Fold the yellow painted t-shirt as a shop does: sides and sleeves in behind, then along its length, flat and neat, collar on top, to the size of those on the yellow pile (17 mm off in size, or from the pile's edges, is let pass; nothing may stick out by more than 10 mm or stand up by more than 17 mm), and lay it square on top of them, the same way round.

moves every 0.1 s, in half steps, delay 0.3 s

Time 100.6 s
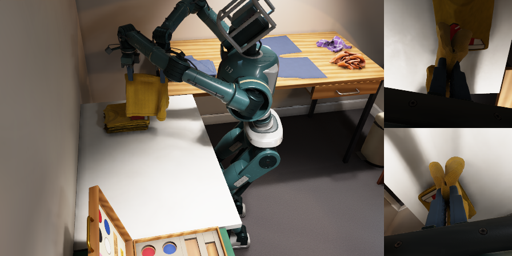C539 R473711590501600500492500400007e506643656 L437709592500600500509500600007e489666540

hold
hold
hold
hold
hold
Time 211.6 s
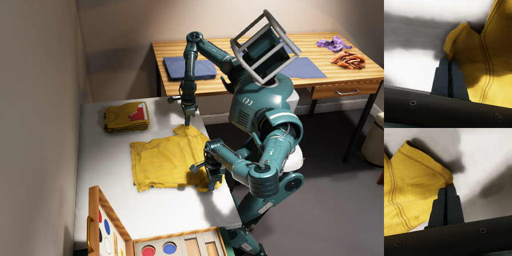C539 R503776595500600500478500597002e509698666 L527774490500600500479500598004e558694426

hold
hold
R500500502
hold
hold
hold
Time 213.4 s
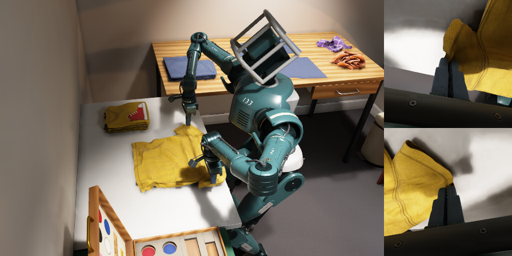C539 R504776595503599490477511597002e517701672 L528764493510599502477500597004e555691428

R500500502486500497500 L492466533492496495500e457464537
R500500500486500497500 L489470537490498495500e451462547
R498500500486500497500 L487474539488498495500e448466553
R500500502486500497500 L487480543486498497500e446470560
R500498502484500497500 L487484545484500497500e443472568
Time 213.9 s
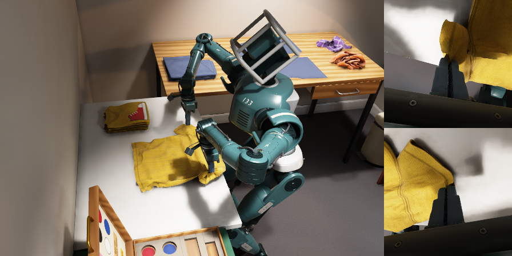C539 R504776595506597477478524595002e524704677 L526755501515599497476506597004e544683437

R500500500484500497500 L487488547480500499500e442472578
R500500500486500497500 L486490551478500498500e444474586
R500500500488500497500 L486492551478502498500e448482591
R500500500486500497500 L487496549480502499500e456486587
R500500500488500497500 L487506547480502501500e462492588
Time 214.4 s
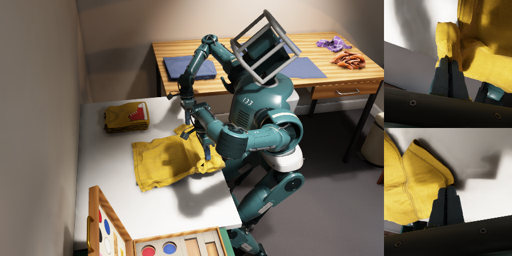C539 R504776595509593464479537591002e532708681 L522751513518597482476522595004e529675457

R500500500488500497500 L487514545480502501500e466500588
R500500500488500497500 L487520545482502501500e468508586
R500500502490500497500 L487524543482502501500e472512582
R500500500492500497500 L489528539482502501500
R500500500492500497500 L492528535484502501500
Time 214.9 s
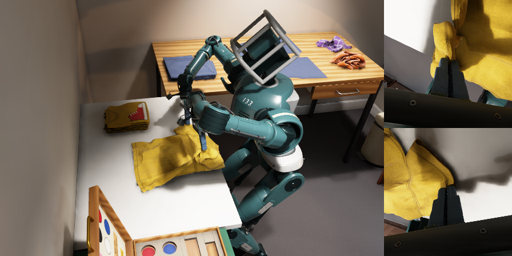C539 R504776595511588454480548586002e536709683 L519752526518591464478540589004e519674480

R500498500494500498500 L492526533486502501500
R500498500494500498500 L492528530488502501500
R500500500 L492528526490502501500
L492528524490500501500
L494528522492500501500
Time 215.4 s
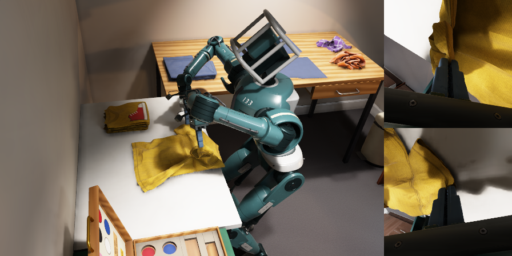C539 R504775595513584447482554582002e539710683 L516760537517584449479554582004e514680499

L497526518492502501500e499518542
L497524516494502502500e501514536
L497522514494500502500
L497520510496500502500
L497516508496500502500e495524512
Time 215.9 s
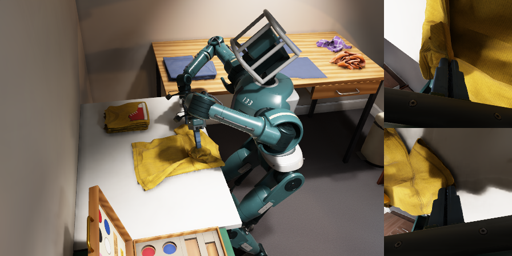C539 R504775595513584447482555582002e539710683 L515766542516580443479559578004e513686510

hold
hold
hold
hold
hold
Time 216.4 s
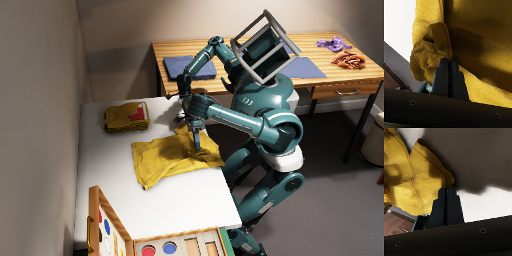C539 R504775595513584447482555582002e539710683 L514770544516579440479562576004e512690513

hold
L498502502500502500500
L498504504502502500500
L498506506504500500500
L498504506506500502500
L498504506506500502500
L498504506506500500518
L497502512512500503500e493512479
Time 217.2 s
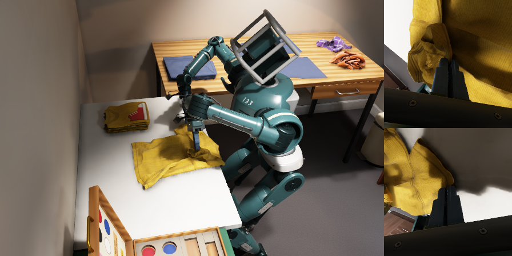C539 R504775595513584447482555582002e539710683 L513771545515580442479559578004e512690512

L497502520520500505520e490518467
L496502524524500506500
L494502526524500506504
L492500530524500506500
L492500532524500506500
